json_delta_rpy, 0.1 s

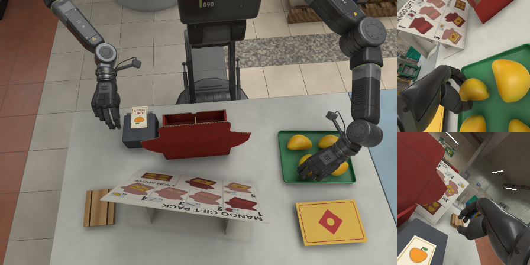R 418 -380 161, 57 0 -82, 82 0 57, 13, tips 15 33 124, 24 61 126, 6 61 125, -10 41 66, -21 39 60. L 602 268 37, 13 5 -99, -34 94 0, 43, tips 15 -14 124, 24 -76 125, 6 -68 126, -10 -41 66, -22 -39 59. Base. Camera 799 -111 894, -40 0 -92, 8 100 -3

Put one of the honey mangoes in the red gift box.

{"left": {"grip": 0.26, "thumb": {"thumb_x": 0.0, "thumb_y": -7.3, "thumb_z": -1.2}, "index": {"index_x": 0.0, "index_y": 3.7, "index_z": -0.2}, "middle": {"middle_x": 0.8, "middle_y": 3.5, "middle_z": -1.1}, "ring": {"ring_x": 0.0, "ring_y": 0.0, "ring_z": -1.0}}}
